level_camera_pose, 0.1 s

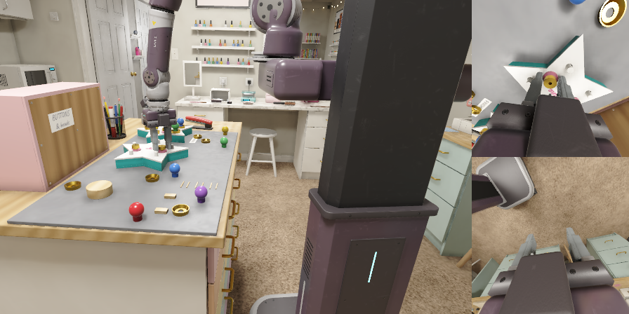R 511 170 1048, 0 100 0, 13 0 99, 63. L -239 285 862, 0 100 0, -83 0 -56, 33. Base. Camera 348, 1 35 94, 100 -2 0
R628543512500600500513500599063 L440571466500600500417500444033 B500500500

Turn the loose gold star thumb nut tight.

L440571466500600500417500444013
